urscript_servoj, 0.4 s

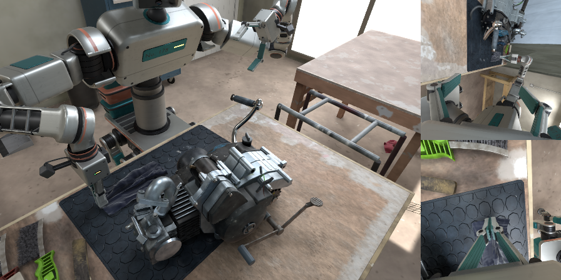R joints 109 77 -78 108 -130 122 77, 544 -495 23, 0 0 -100, -100 -3 0, 1. L joints 87 48 -26 122 -93 95 40, 500 126 259, 4 -86 -52, -11 -52 85, 144. Torso joints 130. Camera 1092 -624 654, -54 55 -64, 69 72 3
servoj([1.9109, 1.3490, -1.3587, 1.8813, -2.2726, 2.1240, 1.3410]) # right
rq_move(253) # right
servoj([1.5172, 0.8357, -0.4482, 2.1276, -1.6256, 1.6593, 0.6924]) # left
rq_move(1) # left
set_torso([0.130])

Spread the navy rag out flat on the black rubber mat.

servoj([1.9030, 1.3490, -1.3575, 1.8794, -2.2703, 2.1126, 1.3456]) # right
rq_move(162) # right
servoj([1.5189, 0.8347, -0.4494, 2.1266, -1.6263, 1.6597, 0.6926]) # left
rq_move(0) # left
